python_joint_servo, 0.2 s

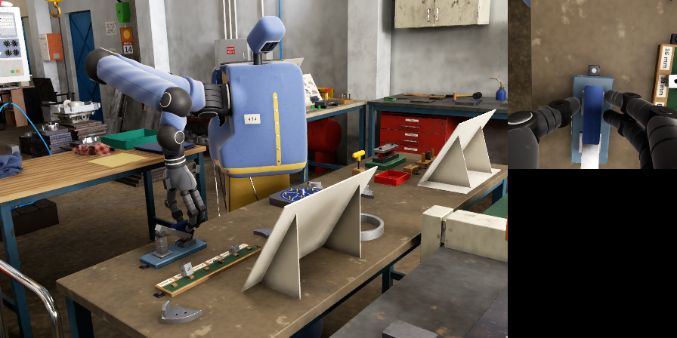R joints 118 42 -125 90 -73 27 96, 821 -354 946, -8 9 -99, 77 63 0, 32, tips 0 -28 176, 15 26 178, -15 27 178. Torso joints 607. Base. Camera 2210 -332 1460, -96 13 -25, 14 99 -4
arm.servo_j([2.056, 0.730, -2.185, 1.575, -1.280, 0.466, 1.676])
arm.gripper.move(0.032)
arm.move_thumb(0.000, -0.028, 0.176)
arm.move_index(0.015, 0.026, 0.178)
arm.move_middle(-0.015, 0.027, 0.178)
torso.move(0.607)
base.move(0.000, 0.000, 0.000)

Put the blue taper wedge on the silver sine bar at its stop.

arm.servo_j([2.074, 0.731, -2.179, 1.572, -1.301, 0.479, 1.667])
arm.gripper.move(0.058)
arm.move_thumb(0.000, -0.044, 0.176)
arm.move_index(0.015, 0.042, 0.179)
arm.move_middle(-0.015, 0.043, 0.178)
